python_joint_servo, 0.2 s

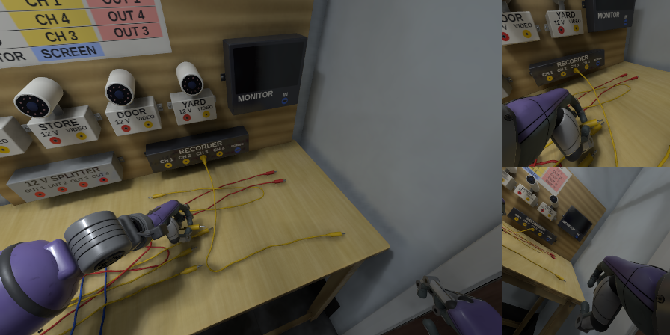R joints -31 6 34 142 80 -26 -51, 287 -300 81, 57 5 -82, 82 7 57, 18, tips 17 24 106, 17 70 108, 6 43 75, -10 40 66. L joints 41 55 -37 126 28 -57 72, 457 148 46, 6 -43 -90, -99 -14 -1, 0, tips 18 -39 106, 19 -61 107, 6 -45 63, -10 -43 56. Torso joints 408. Base. Head 0 43. Camera 177 0 514, 74 0 -68, 0 -100 0
right.servo_j([-0.540, 0.109, 0.600, 2.474, 1.399, -0.460, -0.897])
right.gripper.move(0.018)
right.move_thumb(0.017, 0.024, 0.106)
right.move_index(0.017, 0.070, 0.108)
right.move_middle(0.006, 0.043, 0.075)
right.move_ring(-0.010, 0.040, 0.066)
left.servo_j([0.714, 0.952, -0.639, 2.206, 0.483, -0.998, 1.259])
left.gripper.move(0.000)
left.move_thumb(0.018, -0.039, 0.106)
left.move_index(0.019, -0.061, 0.107)
left.move_middle(0.006, -0.045, 0.063)
left.move_ring(-0.010, -0.043, 0.056)
torso.move(0.408)
base.move(0.000, 0.000, 0.000)
head.move(-0.001, 0.742)

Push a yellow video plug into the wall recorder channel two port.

right.servo_j([-0.540, 0.109, 0.600, 2.474, 1.398, -0.460, -0.895])
right.move_thumb(0.017, 0.023, 0.106)
right.move_index(0.016, 0.070, 0.108)
right.move_middle(0.006, 0.044, 0.075)
right.move_ring(-0.010, 0.039, 0.066)
left.servo_j([0.676, 0.992, -0.676, 2.154, 0.536, -0.844, 1.146])
left.move_thumb(0.019, -0.048, 0.101)
left.move_index(0.020, -0.052, 0.103)
left.move_middle(0.006, -0.044, 0.063)
